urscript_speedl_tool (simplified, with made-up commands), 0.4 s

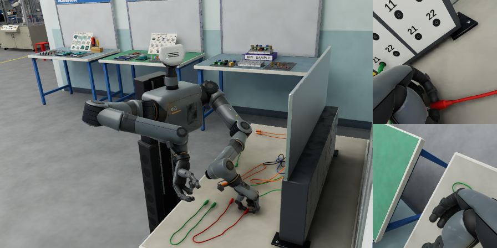R -21 717 1066, 60 24 -76, -55 82 -18, 37, tips 17 20 124, 26 73 124, 6 74 125, -13 40 67. L 207 923 1201, 1 100 1, -95 1 32, 1, tips 17 -32 106, 25 -55 108, 6 -44 72, -13 -41 63. Base. Camera 921, -2 39 92, 100 6 0

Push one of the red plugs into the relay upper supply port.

right: speedl(in_tool([-0.166, -0.075, -0.033, 0.16, -0.21, 0.04]), a=5)
right: rq_move(158)
right: set_thumb([0.000, 0.000, 0.000])
right: set_index([0.000, 0.000, 0.000])
right: set_middle([0.000, 0.000, 0.000])
right: set_ring([0.000, 0.000, 0.000])
left: speedl(in_tool([-0.033, -0.011, -0.112, -0.01, 0.00, 0.46]), a=5)
left: rq_move(255)
left: set_thumb([-0.001, -0.007, -0.001])
left: set_index([-0.003, 0.006, -0.002])
left: set_middle([0.000, 0.000, -0.007])
left: set_ring([0.000, 0.000, -0.007])
set_base([0.000, 0.000, 0.000])
